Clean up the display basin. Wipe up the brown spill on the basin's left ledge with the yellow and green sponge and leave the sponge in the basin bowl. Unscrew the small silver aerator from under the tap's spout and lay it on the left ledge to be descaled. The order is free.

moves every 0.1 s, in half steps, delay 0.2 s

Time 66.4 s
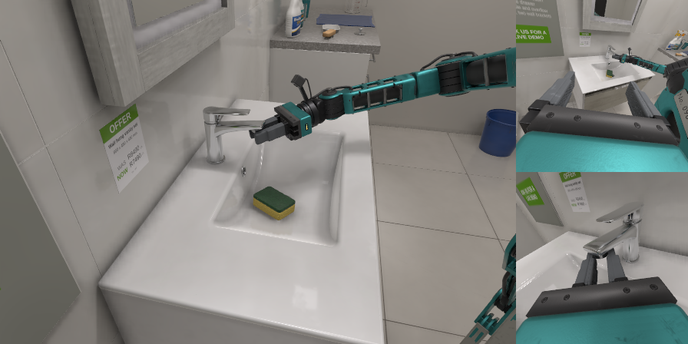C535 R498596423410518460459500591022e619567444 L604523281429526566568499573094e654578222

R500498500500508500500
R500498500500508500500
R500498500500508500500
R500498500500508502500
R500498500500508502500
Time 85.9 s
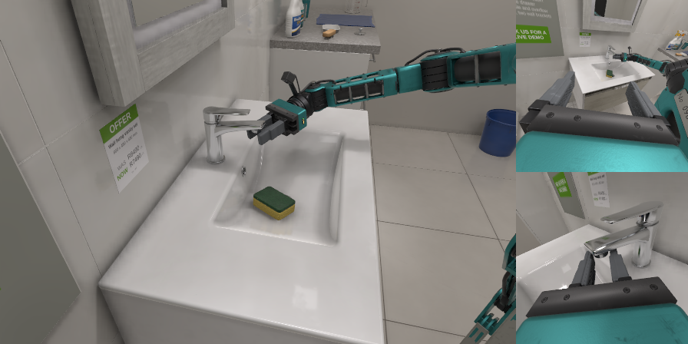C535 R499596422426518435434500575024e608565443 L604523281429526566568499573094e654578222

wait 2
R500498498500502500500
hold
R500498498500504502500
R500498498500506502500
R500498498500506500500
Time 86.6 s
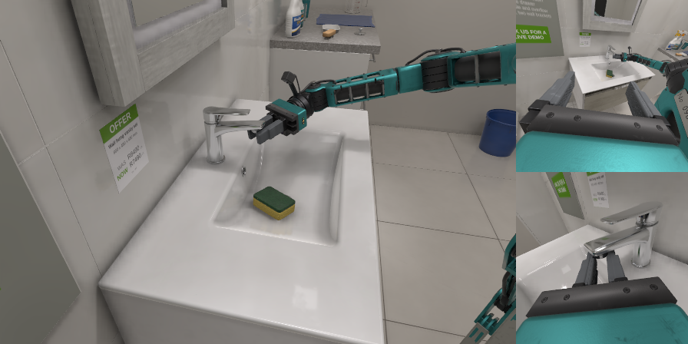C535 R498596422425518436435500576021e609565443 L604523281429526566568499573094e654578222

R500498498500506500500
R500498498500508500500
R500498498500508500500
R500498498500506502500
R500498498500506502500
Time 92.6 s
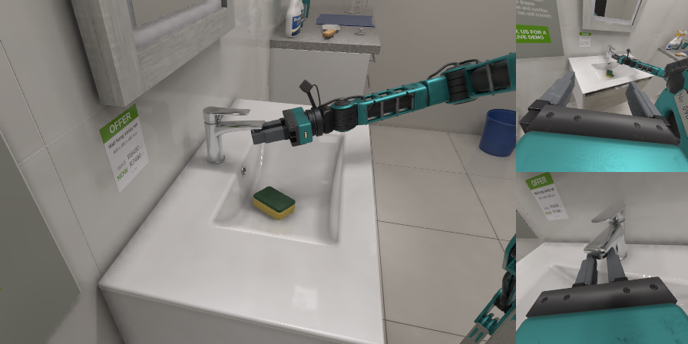C535 R498596423402518490490500599022e623572442 L604523281429526566568499573094e654578222

R502498500500506500500
R502498500500508500500
R502498500500508500500
R502498500500508500500
R502498500500508500500
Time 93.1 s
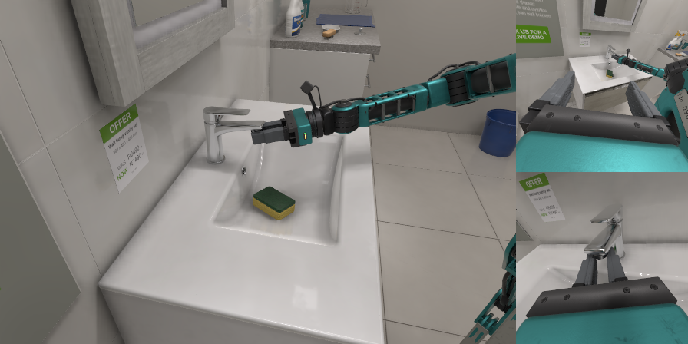C535 R498596424402518495495500600022e623573441 L604523281429526566568499573094e654578222

R502498500500508500500
R502498500500508500500
R502498500500508502500
R502498500500508502500e502516491
R502498500500508500500e502514493
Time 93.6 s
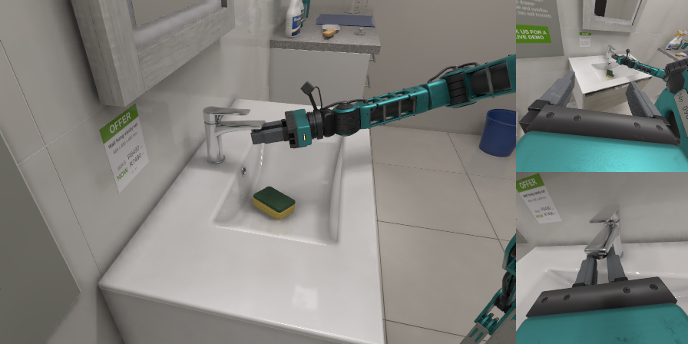C535 R498596424402518500500500600022e622573441 L604523281429526566568499573094e654578222

R502498500500508500500e500512494
R502498500500508500500e500508494
R502498500500508500500e499508494
R502498500500510500500e499510494
R502498500500510502500e499510494
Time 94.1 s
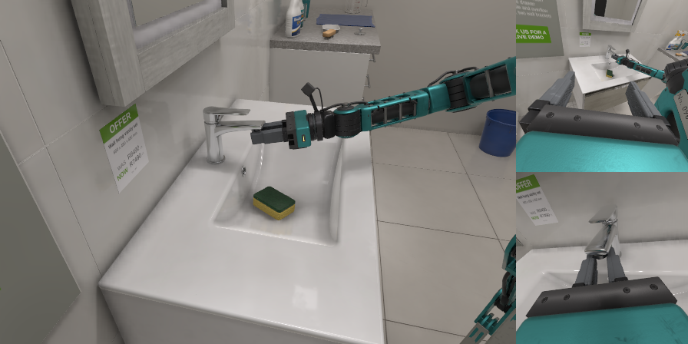C535 R498596424402518505505500600022e622576439 L604523281429526566568499573094e654578222

R502498500500508502500
R502498500500508500500
R502498500500508500500
R502498500500508500500
R502498500500508500500
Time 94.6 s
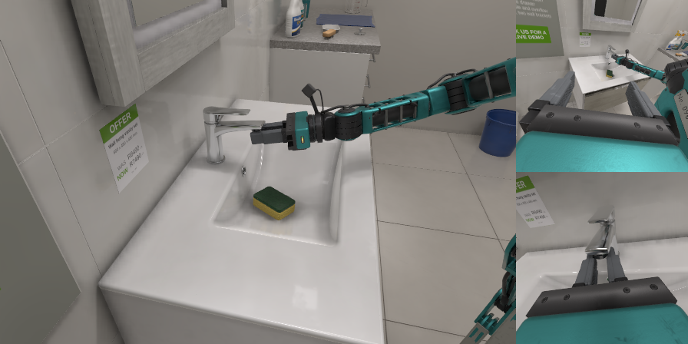C535 R498596424402518511511500599021e622577439 L604523281429526566568499573094e654578222

R502498500500508502500
R502498500500508502500
R502498500500508500500
R502498500500508500500
hold
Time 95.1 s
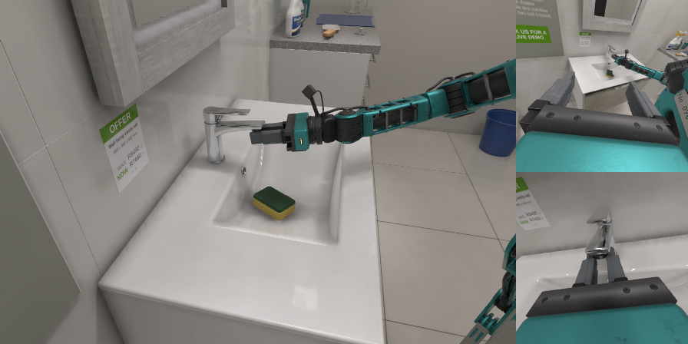C535 R498596424403517516516500599021e621579437 L604523281429526566568499573094e654578222

R502498500500506500500
R502498500500508500500
R502498500500508500500
R502498500500508500500
R502498500500508502500
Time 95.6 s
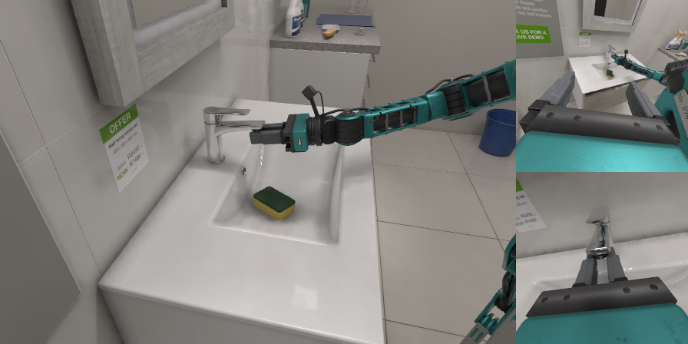C535 R498596424404518521521500598021e620580437 L604523281429526566568499573094e654578222

R502498500500508502500
R502498500500508500500
R502498500500508500500
R502498500500508500500
R502498500500506500500
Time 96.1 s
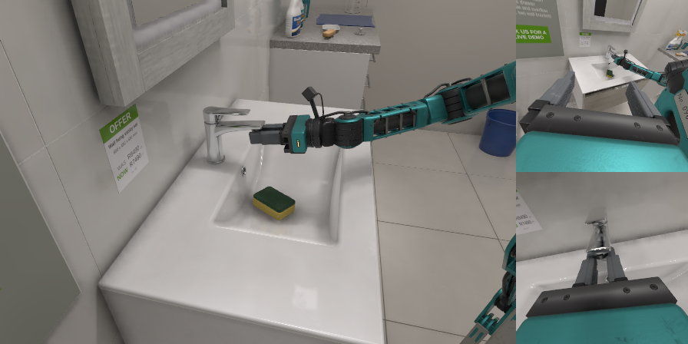C535 R498596425405517526527500596021e619582435 L604523281429526566568499573094e654578222

R502498500500506500500
R502498500500508500500
R502498500500508500500
R502498500500508500500
R502498500500508500500
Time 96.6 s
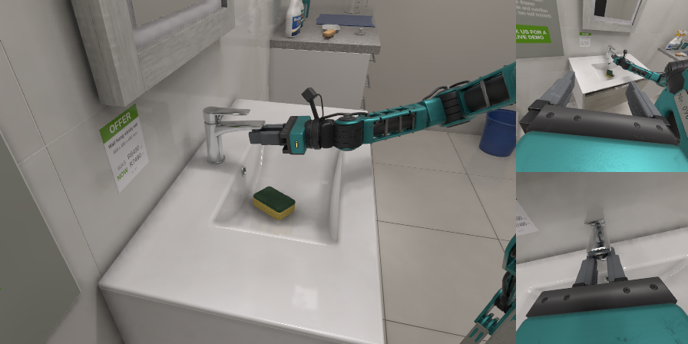C535 R498596425407518531532500595021e618583434 L604523281429526566568499573094e654578222

R502498500500506500500
R502498500500506500500
R502498500500508500500
R502498500500508500500e497514486
R502498500500508500500e497514486
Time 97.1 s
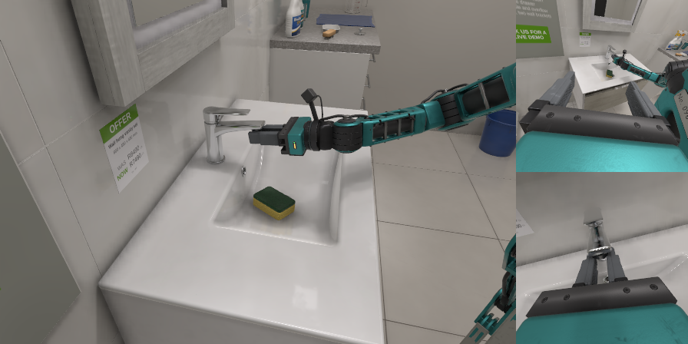C535 R498596425408518536537500593021e616585433 L604523281429526566568499573094e654578222

hold
R502498500500506500500
R502498500500508500500
R502498500500508500500
hold
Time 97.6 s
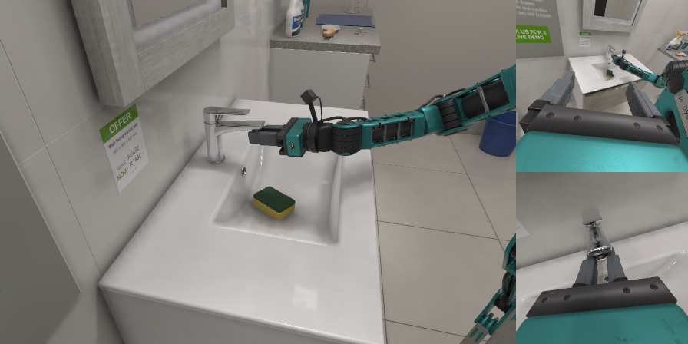C535 R498596425410518541542500591021e615587430 L604523281429526566568499573094e654578222

hold
R501498498500504502500
R503498497500506502500
R503498497500506500500
R504498499500506500500
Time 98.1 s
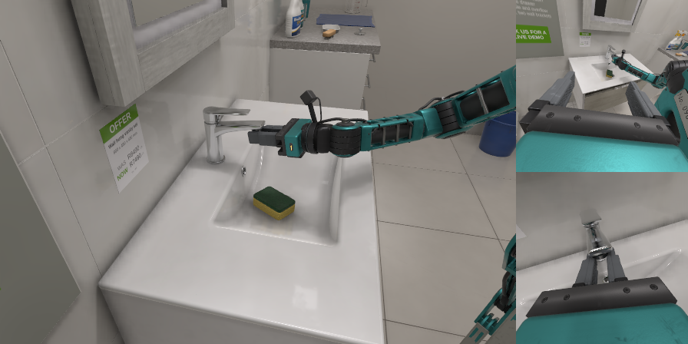C535 R498596425412518544545500589021e614588429 L604523281429526566568499573094e654578222

R504498499500508500500
R504498499500508500500
R504498499500508500500
R504498499500508500500
R503498497500508502500
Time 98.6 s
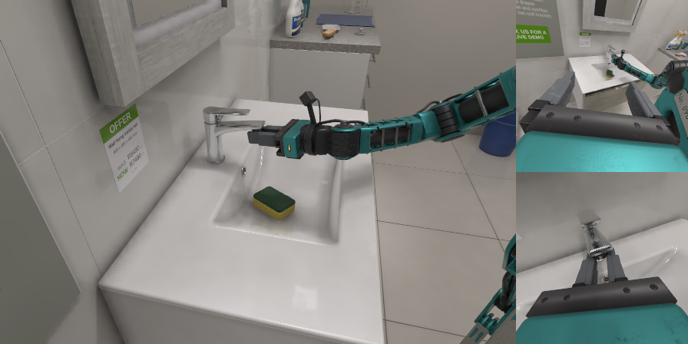C535 R498596425414518548549500587022e613589427 L604523281429526566568499573094e654578222

R504498499500508502500
R503498497500506500500
R504498499500508500500
R503498497500508500500
R503498497500508500500
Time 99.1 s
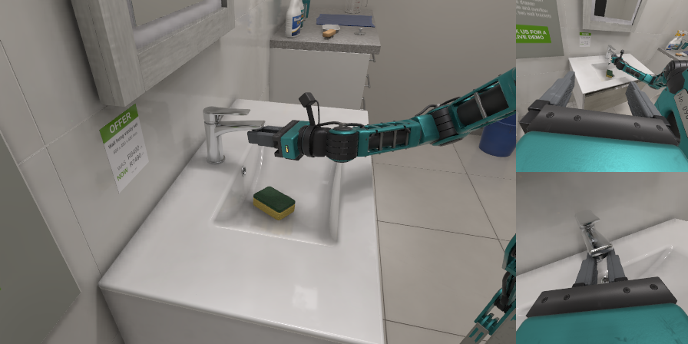C535 R498596425417518553554500584021e611591426 L604523281429526566568499573094e654578222

R503498497500508500500
R503498497500506502500
R503498497500506502500
R503498497500508500500
R503498497500508500500
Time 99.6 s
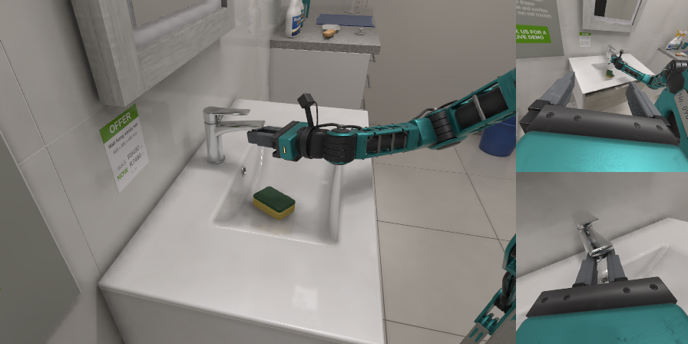C535 R498596425420518557558500581021e609592424 L604523281429526566568499573094e654578222

R503498497500506500500
R503498497500506500500
R503498497500508502500
R503498497500508502500
R503498497500508500500
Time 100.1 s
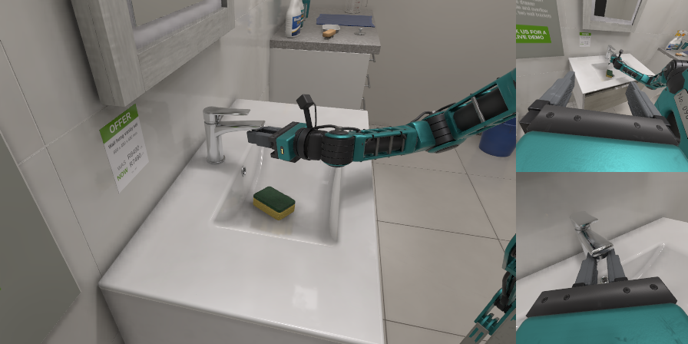C535 R498596426423518561562500578021e608593422 L604523281429526566568499573094e654578222

R503498497500508500500
R503498497500506500500
R503498497500506500500
R503498497500508500500
R503498497500508500500
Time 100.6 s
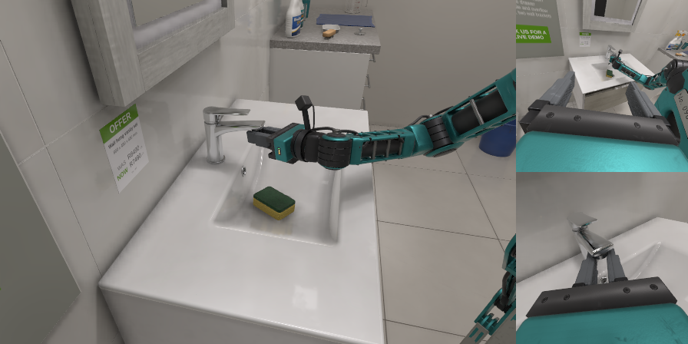C535 R498596426427518566567500575021e606594419 L604523281429526566568499573094e654578222

R503498497500506502500
R503498497500506502500
R503498497500508500500
R503498497500508500500
R503498497500506500500
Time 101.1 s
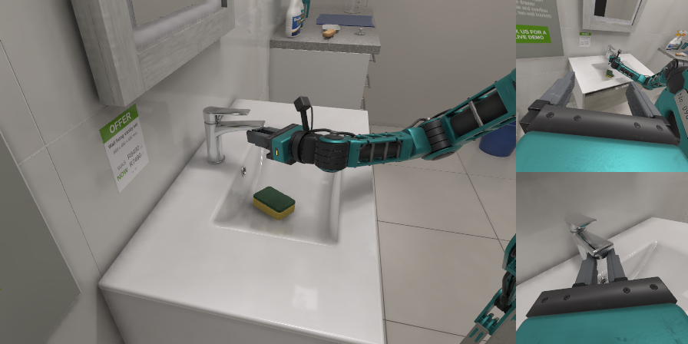C535 R498596426430517569570500571021e604595417 L604523281429526566568499573094e654578222

R503498497500506500500
R503498497500508502500
R503498497500508502500
R503498497500506500500
R503498497500506500500
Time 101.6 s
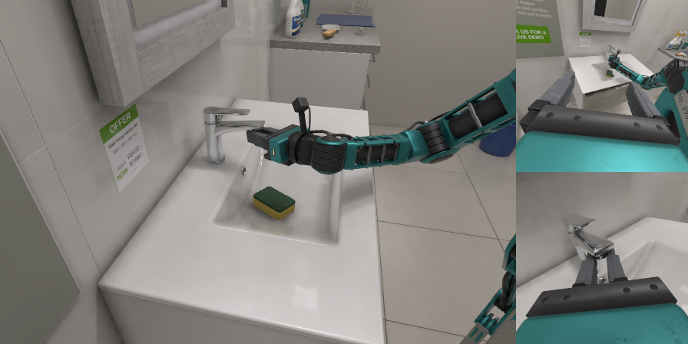C535 R499596426434517573574500567021e602596415 L604523281429526566568499573094e654578222

R503498497500508500500
R503498497500508500500
R503498497500506500500
R503498497500506502500
R503498497500508502500
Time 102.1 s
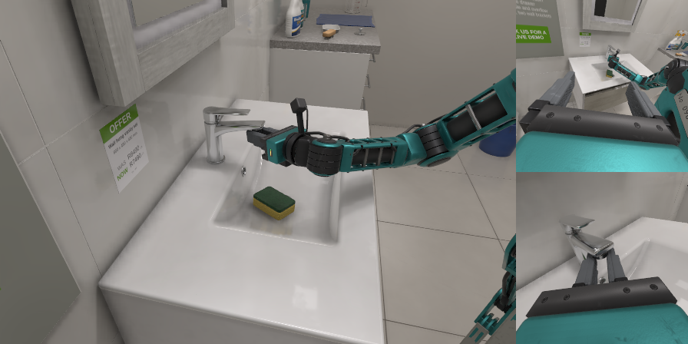C535 R499596426438518577578500563021e600597413 L604523281429526566568499573094e654578222

R503498497500508500500
R503498497500508500500
R503498497500508500500
R503498497500508500500
R503498497500506502500
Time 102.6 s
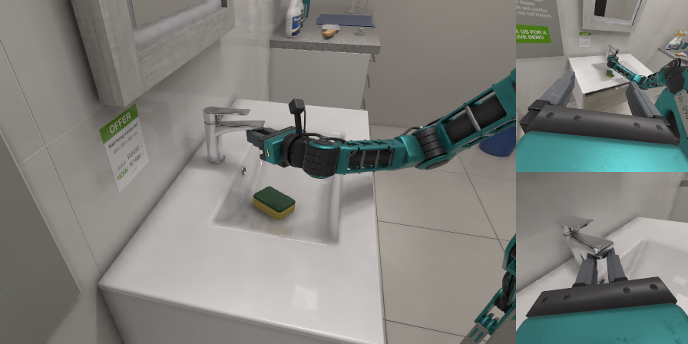C535 R499596426442518580581500559021e598597411 L604523281429526566568499573094e654578222

R503498497500506502500
R503498497500508502500
R503498497500508500500
R503498497500508500500
R503498497500508502500
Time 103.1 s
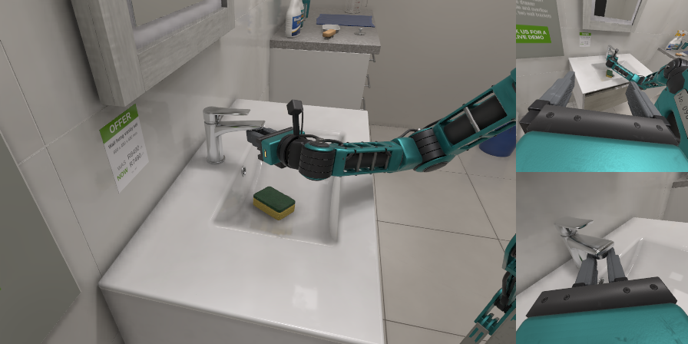C535 R499596426446517582584500555021e596598409 L604523281429526566568499573094e654578222

R503498497500508502500
R503498497500508500500
R503498497500508500500
R503498497500508502500
R503498497500508502500
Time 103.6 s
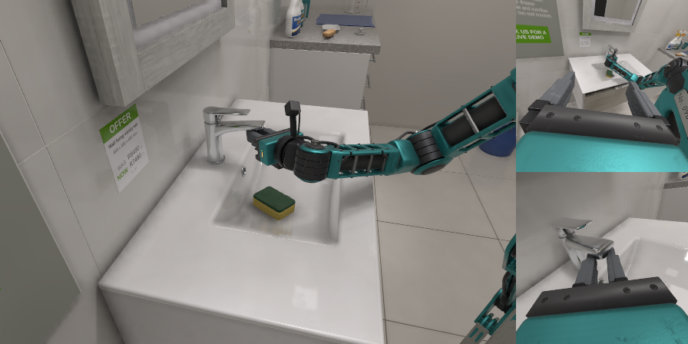C535 R499596426451518585587500550021e594598406 L604523281429526566568499573094e654578222

R503498497500508500500
R503498497500506500500
R503498497500506500500
R503498497500508502500
R503498497500508502500
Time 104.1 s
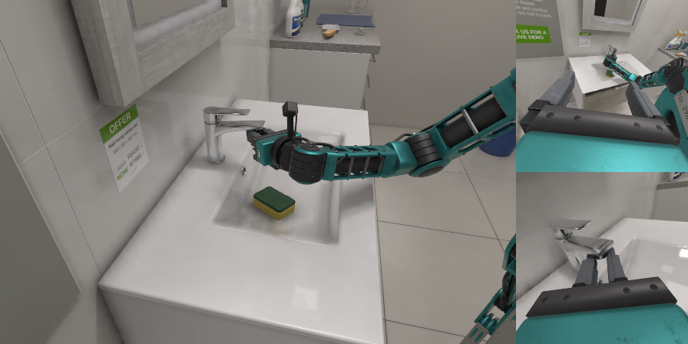C535 R499596426455518588589500545021e592598404 L604523281429526566568499573094e654578222

R503498497500508500500
R503498497500508500500
R503498497500508502500
R503498497500508502500
R503498497500506500500
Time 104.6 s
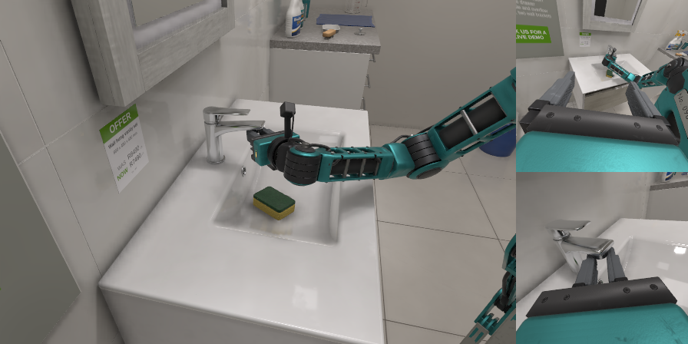C535 R499596426460518590591500540021e589597402 L604523281429526566568499573094e654578222

R501498498500504500500
hold
hold
R501498498500502500510
hold
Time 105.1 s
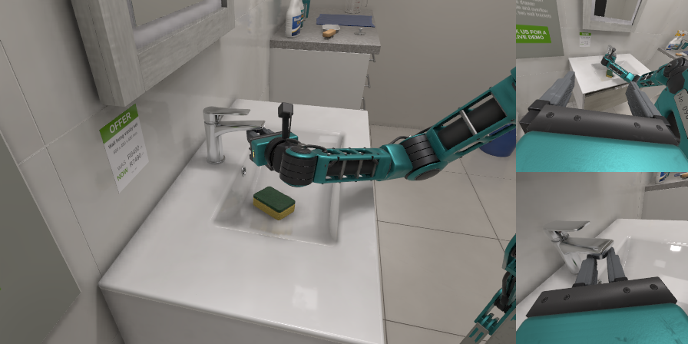C535 R499596426464518591593500537021e588597401 L604523281429526566568499573094e654578222

hold
hold
R497498497500496502500
R497498497500490502500
R497498497502480501500
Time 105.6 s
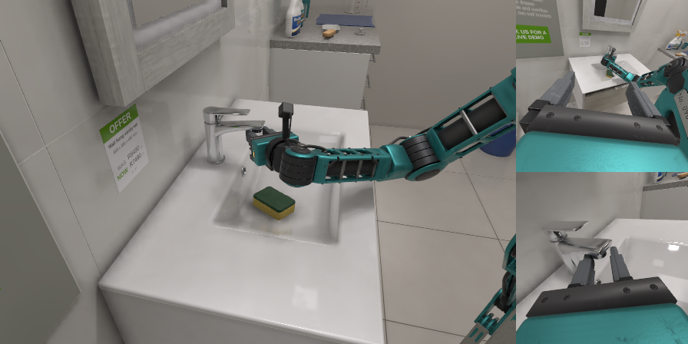C535 R500596426465518592593500536031e588597400 L604523281429526566568499573094e654578222

R495498497502470500500
R495498497500464500500
R498498499500462502500
R498500499500462502500
R498502499500462500500
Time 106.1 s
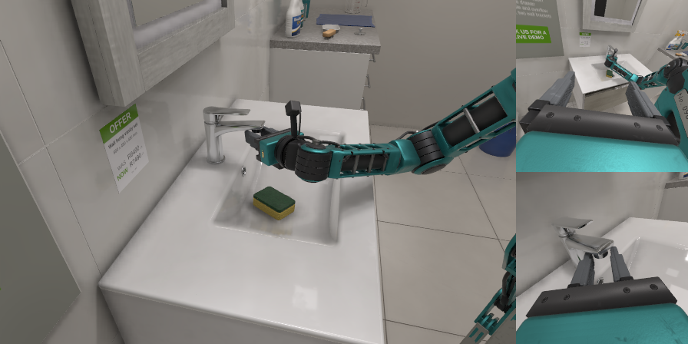C535 R499596426447518583584500554031e596598408 L604523281429526566568499573094e654578222

R498502499500462500500
R497500497500462500500
R499500496500462500500
R499500496500462500500
R497500497500462500500
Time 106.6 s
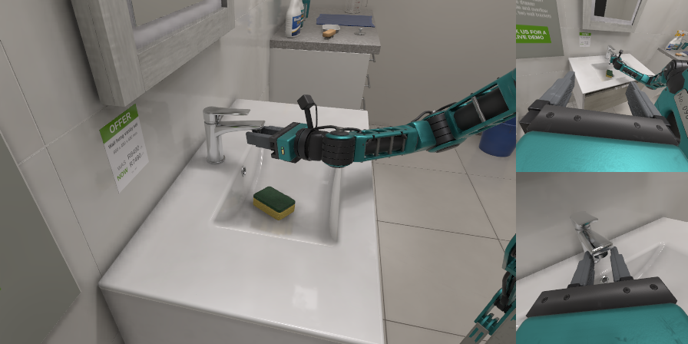C535 R498596425420517558559500581031e609592424 L604523281429526566568499573094e654578222

R498500499500462500500
R500500498500462500500
R499500496500462500500
R499500496500462500500
R499500496500462500500
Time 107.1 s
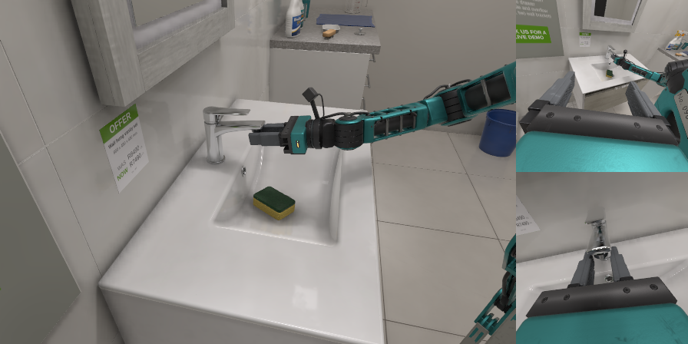C535 R498596424405518526526500597031e619581436 L604523281429526566568499573094e654578222

R501500496500462500500
R501500496500462500500
R501500496500462500500
R501500496500462500500
R501500496500462500500
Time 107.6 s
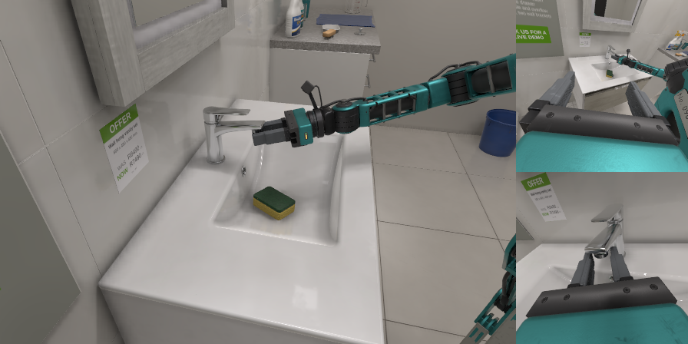C535 R498596423402518490490500599031e623572442 L604523281429526566568499573094e654578222

R501500496500462500500
R501500496500460500500
R501500496500460500500
R500500494500462500500
R500498494500470500500e459482502
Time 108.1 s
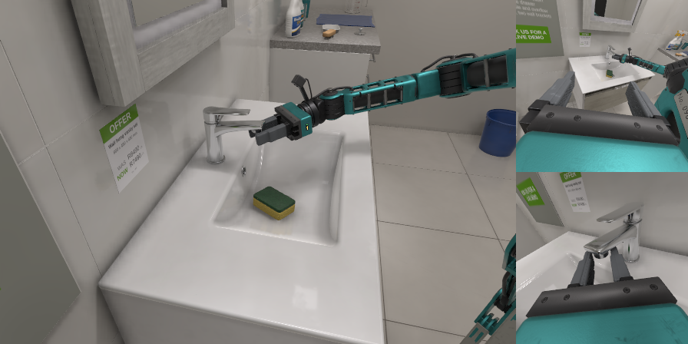C535 R498596422412518456455500589031e618568443 L604523281429526566568499573094e654578222

R501498496500478500500
R501496496500486502500
hold
hold
R497498497500500500468
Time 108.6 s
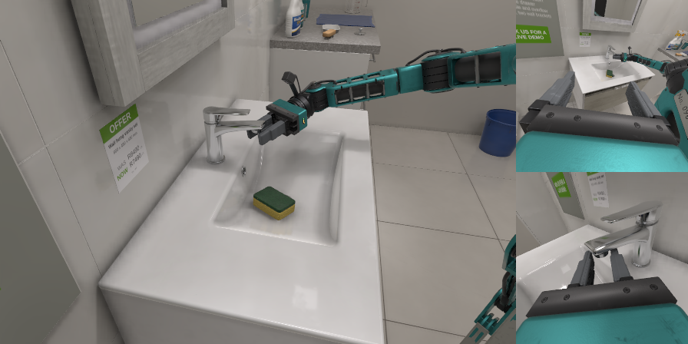C535 R499596422426518435434500575032e609565443 L604523281429526566568499573094e654578222

hold
hold
hold
hold
hold
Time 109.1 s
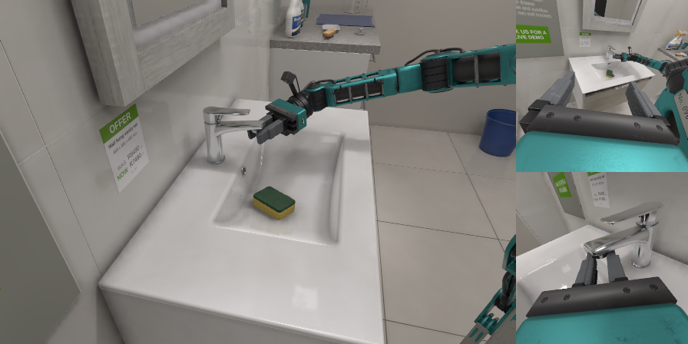C535 R499596422426518435434500575022e608565443 L604523281429526566568499573094e654578222

hold
R500498498500502500500
R500498498500504500500
R500498498500508500500
R500498498500510500500
R500498498500510502500
R500498498500510502500
R500498498500510500500
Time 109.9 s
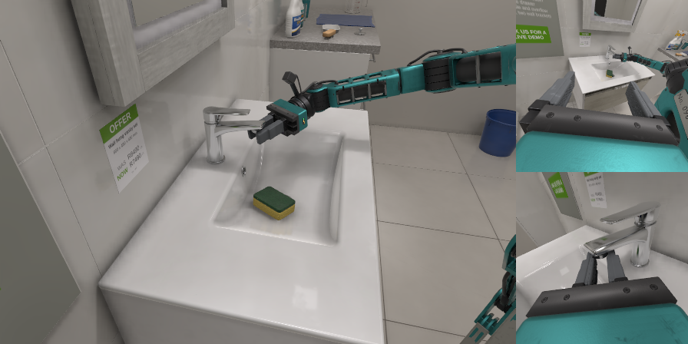C535 R498596422423518438438500578022e610565444 L604523281429526566568499573094e654578222

R500498498500510500500
R500498498500510502500
R500498498500510500500
R501498498500510500500
R500498498500510500500
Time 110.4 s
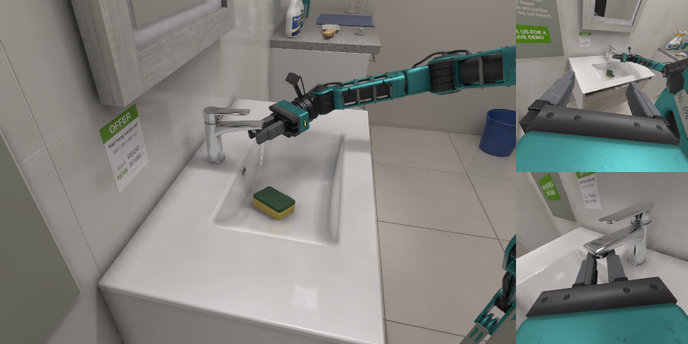C535 R498596422418518445444500583022e614566444 L604523281429526566568499573094e654578222

R500498498500510500500
R500498498500512502500
R500498498500512502500
R501498498500510500500
R501498498500510500500
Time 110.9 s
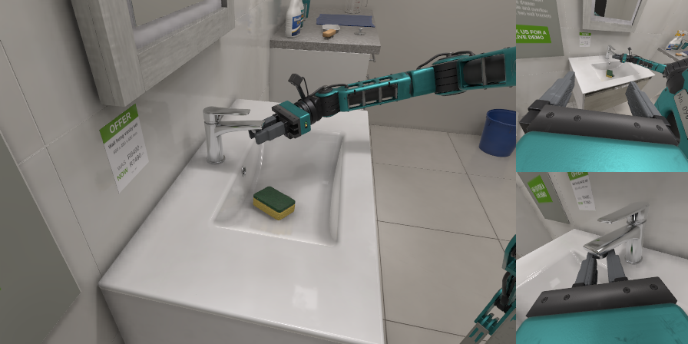C535 R498596422414518453452500588022e617567444 L604523281429526566568499573094e654578222

R501498498500510500500
R501498498500510500500
R502498500500510502500
R502498500500510502500
R502498500500512500500
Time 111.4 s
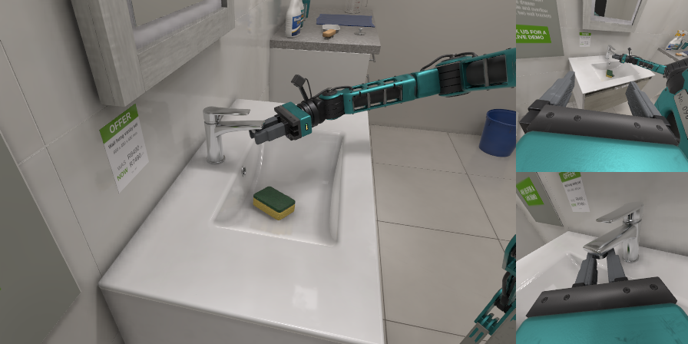C535 R498596423410518460459500591022e619568444 L604523281429526566568499573094e654578222

R502498500500512500500
R502498500500510502500
R502498500500510502500
R502498500500512500500
R502498500500512500500
